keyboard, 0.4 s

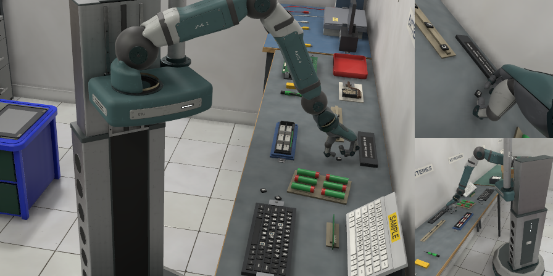R 452 912 1617, 0 100 5, 99 0 11, 14, tips 17 26 106, 17 68 108, 6 43 74. Base. Camera 922, 2 47 88, 100 -4 0

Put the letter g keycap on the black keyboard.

> d1 f3 s1 i1
